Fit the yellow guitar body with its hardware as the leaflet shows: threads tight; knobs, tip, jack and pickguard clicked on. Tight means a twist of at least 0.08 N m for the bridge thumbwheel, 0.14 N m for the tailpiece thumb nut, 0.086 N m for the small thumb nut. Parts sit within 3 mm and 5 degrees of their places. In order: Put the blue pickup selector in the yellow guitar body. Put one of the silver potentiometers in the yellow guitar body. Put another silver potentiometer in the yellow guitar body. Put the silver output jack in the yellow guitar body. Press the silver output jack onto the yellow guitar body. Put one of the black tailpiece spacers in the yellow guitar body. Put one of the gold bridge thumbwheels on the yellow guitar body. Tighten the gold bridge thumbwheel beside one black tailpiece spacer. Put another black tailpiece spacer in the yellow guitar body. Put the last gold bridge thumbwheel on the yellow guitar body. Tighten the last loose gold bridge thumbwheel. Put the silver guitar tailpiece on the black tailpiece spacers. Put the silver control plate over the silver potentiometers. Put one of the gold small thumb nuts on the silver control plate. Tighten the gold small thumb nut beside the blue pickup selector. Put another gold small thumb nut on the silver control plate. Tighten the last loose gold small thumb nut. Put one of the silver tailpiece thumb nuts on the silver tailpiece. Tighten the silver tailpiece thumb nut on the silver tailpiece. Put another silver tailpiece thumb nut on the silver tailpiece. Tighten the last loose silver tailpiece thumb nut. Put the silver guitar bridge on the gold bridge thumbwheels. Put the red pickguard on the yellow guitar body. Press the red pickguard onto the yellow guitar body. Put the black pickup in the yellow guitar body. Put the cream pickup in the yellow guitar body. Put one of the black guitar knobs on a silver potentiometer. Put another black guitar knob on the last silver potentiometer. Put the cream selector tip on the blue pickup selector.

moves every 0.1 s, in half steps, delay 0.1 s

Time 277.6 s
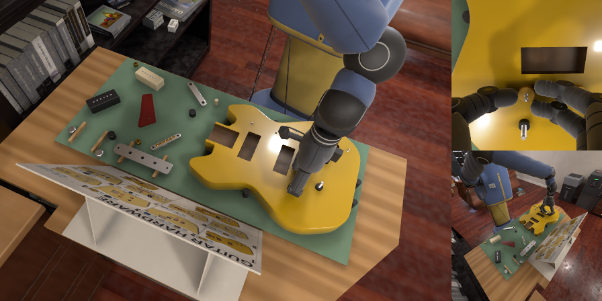C558 R555664334500600501537499593018t500477659i515519661m485517660e505540426

R504500501500390500500
R502502501500386500500t500501500e542462506
R502504501500390500500
R502502501498420499500
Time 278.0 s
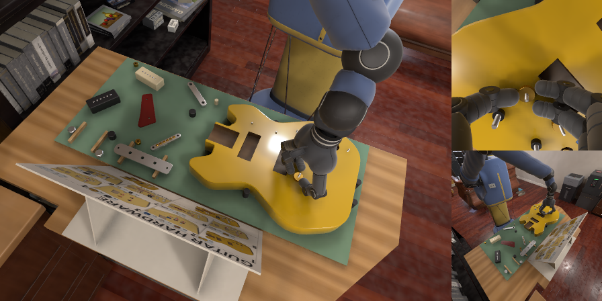C558 R556665334499600501458499591018t500479659i515520660m485519660e513532428

R501500503498464499500
hold
Rt500501499
Ri500498500m500498500
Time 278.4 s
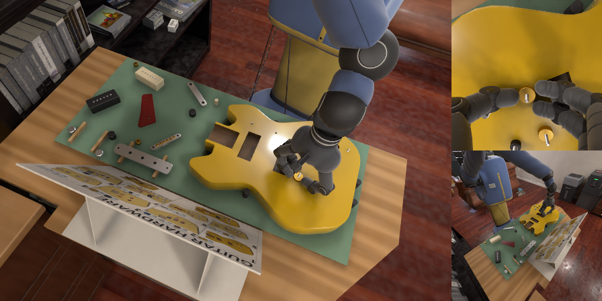C558 R556665334500600500436500577018t500479659i515520660m485519660e517528429

Ri500495500m500495500
R502498501500502500500e492516493
Ri500495500m500495500e486522491
R501498503500502500500i500498500m500495500
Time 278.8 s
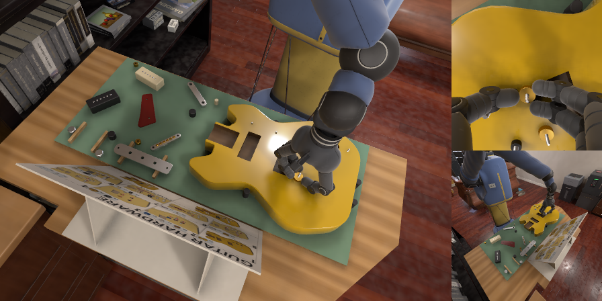C558 R556665334500600500437500578014t500479658i515516660m485515660e516529429

R503498503500502500500i500499500m500499500e490516492
R504498501500504500500t500504498i500498498m500498498
R504500501500510500500t500507497i500496497m500497497
R504498501500520500500i500495497
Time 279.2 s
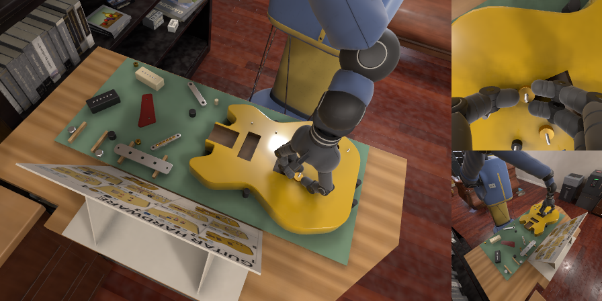C558 R556665334500600500439500579012t500479658i515515660m485513660e513531429

R504498501500550500500t500505498i500496498m500498499
R502498501500584500500t500505498i500495498m500497499
R502498501500604500500t500506497i500494497m500497498
R501498503500612500500t500508497i500492497m500495498e467548486
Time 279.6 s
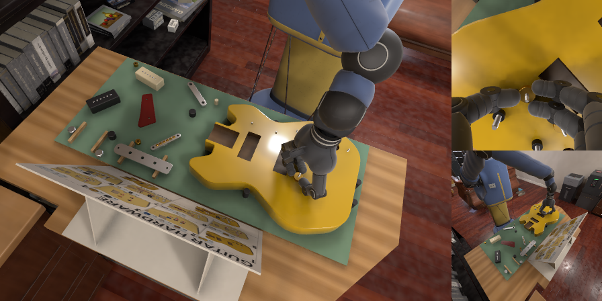C558 R556665334500600500478500598011t500480658i515516660m485513660e509535428

R501498503500612500500
R501498503500608500500
R501500503500598500500e475544487
R501500504500562500500
